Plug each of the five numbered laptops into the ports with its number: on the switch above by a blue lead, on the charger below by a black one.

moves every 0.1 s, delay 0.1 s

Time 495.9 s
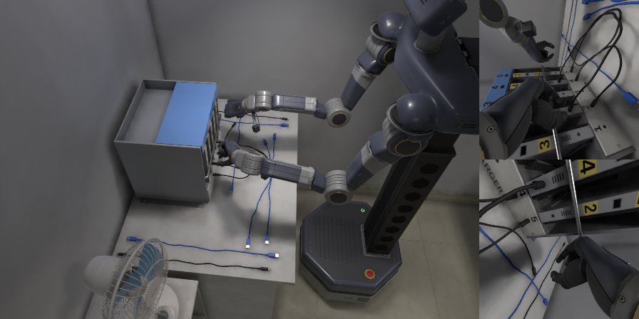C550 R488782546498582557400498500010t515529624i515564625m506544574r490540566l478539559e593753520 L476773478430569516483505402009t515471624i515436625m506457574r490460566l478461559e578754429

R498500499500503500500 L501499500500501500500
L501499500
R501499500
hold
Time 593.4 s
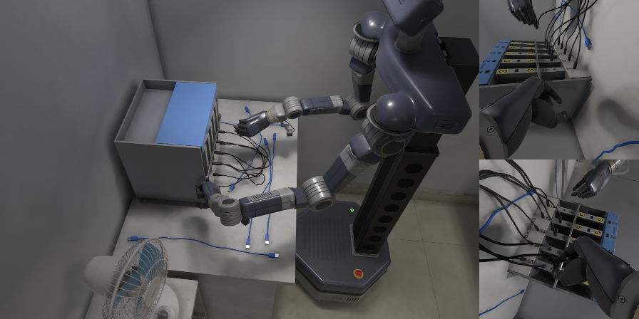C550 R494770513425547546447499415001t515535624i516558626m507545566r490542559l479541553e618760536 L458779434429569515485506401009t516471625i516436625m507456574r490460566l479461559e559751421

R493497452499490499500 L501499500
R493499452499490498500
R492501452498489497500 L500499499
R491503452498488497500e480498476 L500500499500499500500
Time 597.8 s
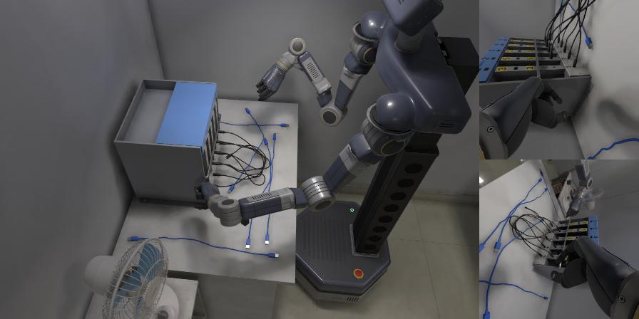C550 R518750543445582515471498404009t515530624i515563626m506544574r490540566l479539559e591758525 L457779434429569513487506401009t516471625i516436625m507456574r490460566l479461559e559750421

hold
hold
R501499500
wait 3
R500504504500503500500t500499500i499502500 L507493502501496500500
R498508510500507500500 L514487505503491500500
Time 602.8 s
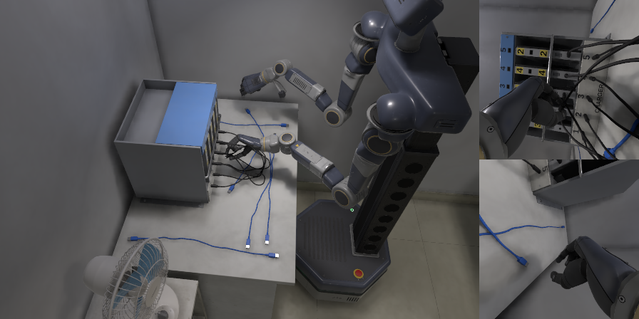C550 R504782586475582552409498459011t515528624i515565626m506544574r490540566l479539559e595759524 L485780489424554463562543435002t515465624i516440625m507456574r490460566l479461559e589760429

Lt500498499i500502499
Lt501494498i501506498m500500499r500499499l500500499
Lt501489496i502511496m500500497r500500497l500500497
Lt501488496i502512496
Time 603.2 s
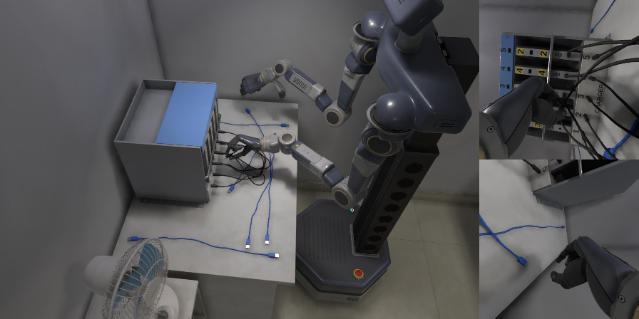C550 R504782586475582552409498459011t515528624i515565626m506544574r490540566l479539559e595759524 L485780489424554463562543435001t515464624i516441625m507456574r490460566l479461559e589760429

L501498500t501488496i502512496m500500497r500500497l501500497
L501497500m500500497r500500497l501499498
L501495500m500500497l501499498
L501494499m500500497r500500497l500500498
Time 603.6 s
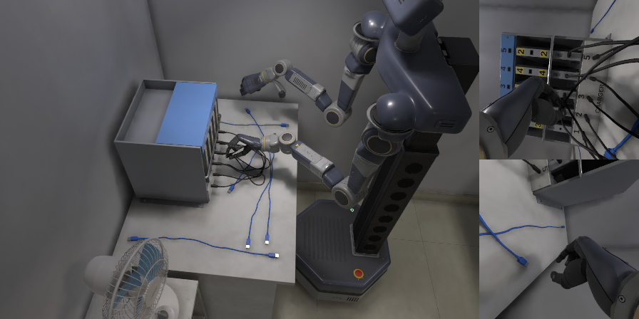C550 R504782586475582552409498459011t515528624i515565626m506544574r490540566l479539559e595759524 L485780490424554463562543435000t515463624i516442625m507456570r491460562l479461556e589760429

hold
Lm500500497r499500497l500500498
L500499499
hold
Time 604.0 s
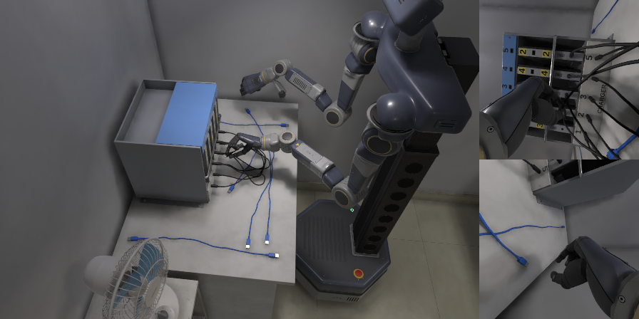C550 R504782586475582552409498459011t515528624i515565626m506544574r490540566l479539559e595759524 L485778489424554463562543435000t515463624i516442625m507456566r490460558l479460553e589760429

Lt502488496m500500497r500499499l500499499
hold
R501502499501500501500
R503519495506498503500 Lm500499499r500499499l500499499
R505536491510497505500
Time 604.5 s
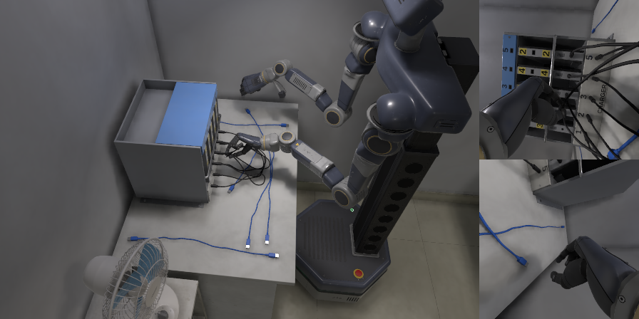C550 R504782586475582552409498459011t515528624i515565626m506544574r490540566l479539559e596759524 L485778489424554463562543435000t515463624i516442625m507456563r490459557l478459552e589760429

R506543491511496506500
R505541492511496506500 Lr500498499
R504534494507498504500
R502525497503499501500
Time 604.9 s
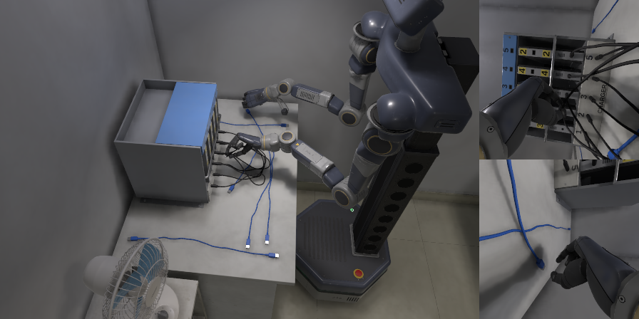C550 R505799583466570563411498454011t515528624i515565626m506544574r490540566l479539559e612760528 L485778489424554463562543435000t515463624i516442625m507455563r490458556l478458551e589760429

R501516499
R500510499
R501505500
R502502499500500500500t501500500
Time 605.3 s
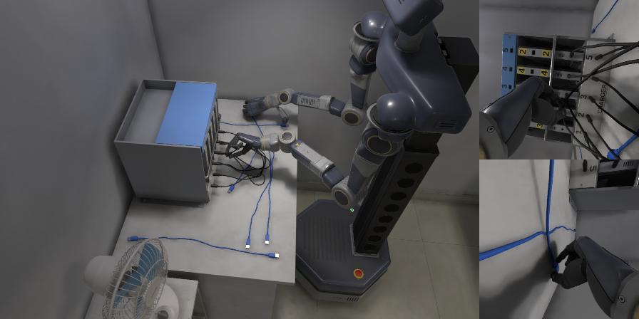C550 R506808582465568564412498453011t514528624i515565625m506544574r490540566l479539559e613760528 L485778489424554463562543435000t515463624i516442625m507455563r490457556l478458551e589760429

hold
Rt502504500i501495500
Rt502505500
Ri501494500
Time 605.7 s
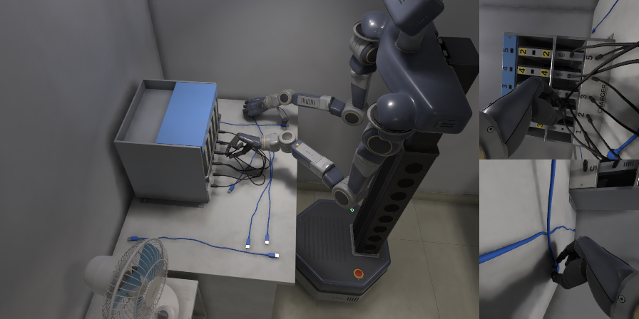C550 R506808582464568564411498454009t514530624i515564626m506544574r490540566l479539559e614760528 L485778489424554463562543435000t515463624i516442625m507455563r490457556l478458551e589760429

Rt501505500i501492499 L501499500
Rt501505500i501492499
Rt501505500i501492499
Rt501501500i501496499
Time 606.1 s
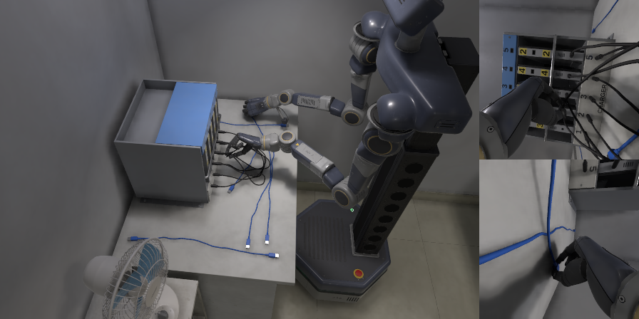C550 R506807582464568564412498453003t514534625i515561627m506544574r490540566l479539559e614760528 L485778489424554463562543435000t515463624i516442625m507455563r490457556l478458551e589760429

Rt502506498i502491497m500500499r500500499l500500499
Rt502512496i503486495m500500497r500500497l500500497
Rt502515495i503483494l501500497
Rm500500497r500500497
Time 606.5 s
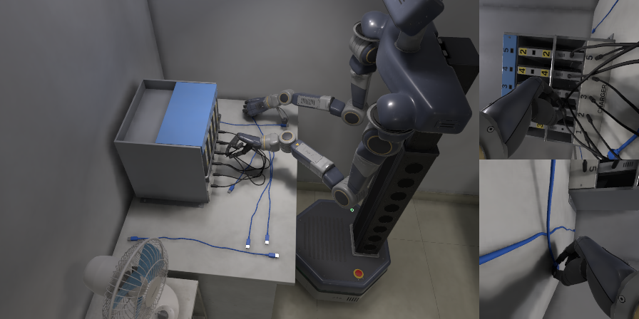C550 R505807582464568564412498453001t515536624i516560626m506544572r490540564l479539557e614760528 L485778489424554463562543435000t515463624i516442625m507455563r490457556l478458551e589760429

R502502500m500500497r500500497l501501498
R502500501i503483494m500500497l501501498
R502498501m500500497r500500497l500500498
R502494500m500500497r500500497l500500498
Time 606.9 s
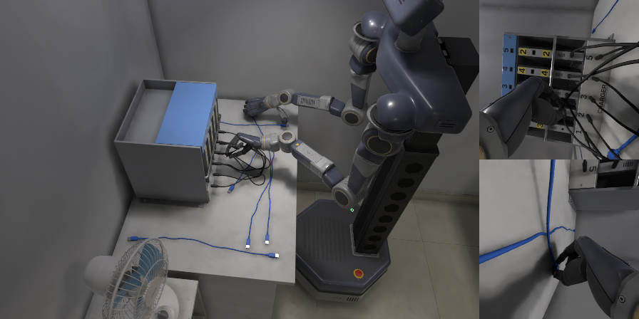C550 R506807582465568564412498453001t514535624i516559626m507544569r490540561l479540555e613760528 L485778489424554463562543435000t515463624i516442625m507455563r490457556l478458551e589760429

R501487500t502512496i502486495m500500497l500500498
R501483499t501507498i501490497m500500497r500501497l500501498
R501488499t501506498i501492498m500500497r500501499
Rr500502499l500501499
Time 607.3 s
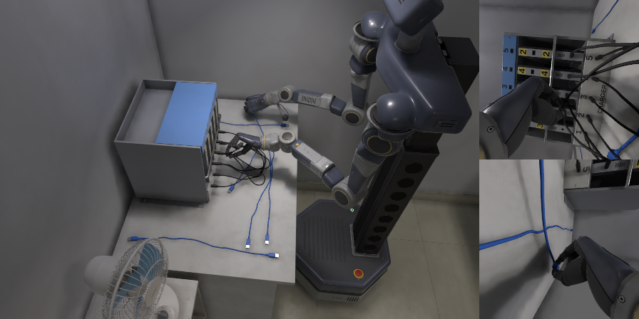C550 R506802582465568564411498453002t514535624i516559626m507544565r490540558l479540552e614760528 L485778490424554463562543435000t515463624i516441625m507455563r490457556l478458551e589760429

Rl500501500
Rt501508498m500500501
hold
hold
R500499499
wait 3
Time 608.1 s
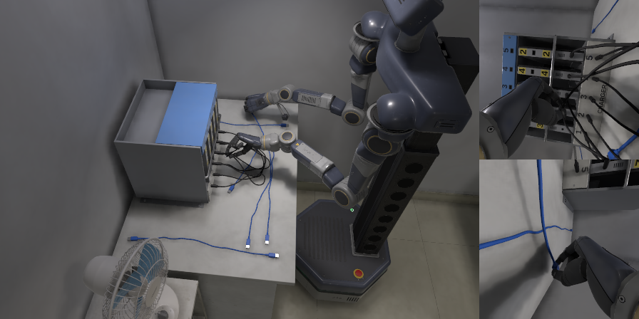C550 R506802582465568564412498453002t514534624i516559626m507544565r490542557l478541552e614760528 L485778490424554463562543435000t515463624i516441625m507455563r490457556l478458551e589760429

R508489501499500500500
R516476504497500499500
R525466506496501498500t501507498i501493498m500500501r500500501l501499501
R531459506496503497500
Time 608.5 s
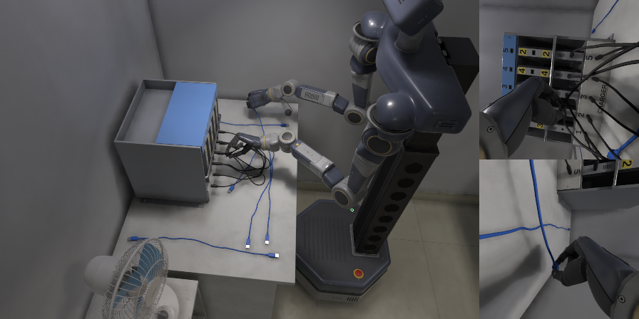C550 R510795583466570562411498454002t514534624i516559626m507544565r490542557l478541552e617760529 L485778490424554463562543435000t515463624i516441625m507455563r490457556l478458551e589760429

R533456505495503497500t501509497i501492497
R530454504496504498500i502490497m500500499r499501499l500500499
R525451502497504499500t501510497i502489496m500501498l500501499
R521449501498504499500t501511497i502488496r500501498
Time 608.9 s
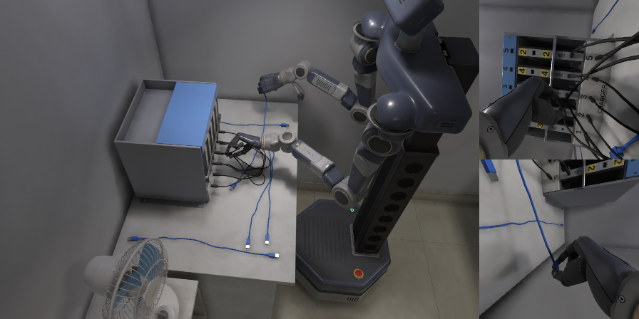C550 R524776585471575559409498458002t515535624i516559626m507544565r490542558l479541552e623759529 L485778490424554463562543435000t515463624i516442625m507455563r490457556l478458551e589760429

R515447500499503499500t502512496i502487495m500501498l500501499
R511445500500503500500
R507445499502502500500
R505445499503501501500t501512497e429494492
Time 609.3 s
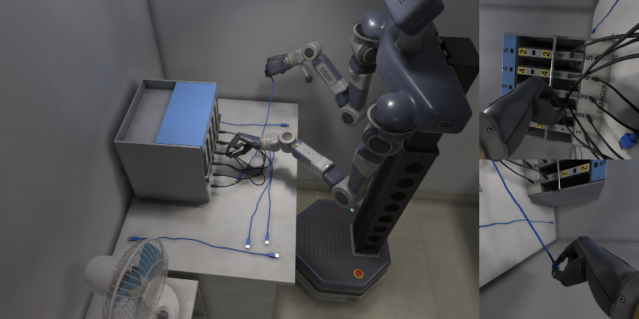C550 R530752585474576560407498462002t515535624i516558626m507545563r490543556l478542551e612760527 L485778490424554463562543435000t515463624i516441625m507455563r490457556l478458551e589760429

R504445499503501501500
R502446498504501501500
R502450499505501502500
R503457498504501502500t501510497i501490497
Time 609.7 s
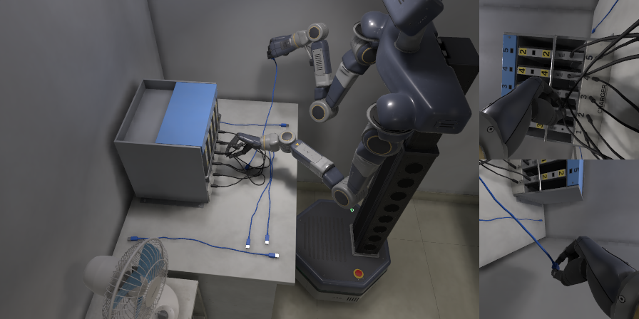C550 R531726585473571565407498463002t515534625i516558626m507545563r490543556l478542551e575753527 L485778489424554463562543435000t515463624i516441625m507455563r490457556l478458551e589760429

R503468498503501501500t501507498i501493498
R502478498502500501500t501506498i501494498m500499501r500500501l500499501
R501488499m500499502r500499502
R501496500501500500500t500506498m500499503l501499502
